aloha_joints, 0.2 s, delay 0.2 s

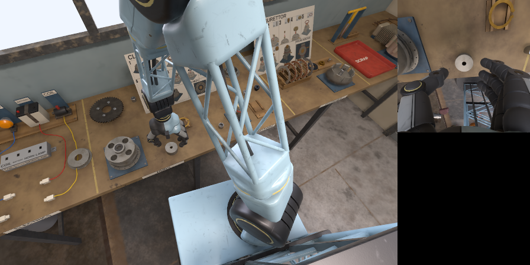R joints -40 22 -15 137 15 22 102, 448 192 97, 1 0 -100, -1 -100 0, 70, tips 0 -47 176, 30 45 178, 0 46 178, -30 46 178. Torso joints 498. Camera 6 185 835, 51 -15 -85, -27 -96 0
[-0.697, 0.386, -0.264, 2.393, 0.258, 0.381, 1.788, 0.46, 0.000, -0.047, 0.176, 0.030, 0.045, 0.178, 0.000, 0.046, 0.178, -0.030, 0.046, 0.178, 0.498]

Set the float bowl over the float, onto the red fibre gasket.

[-0.657, 0.436, -0.218, 2.399, 0.304, 0.319, 1.747, 0.46, 0.000, -0.048, 0.176, 0.030, 0.045, 0.178, 0.000, 0.045, 0.178, -0.030, 0.046, 0.178, 0.498]
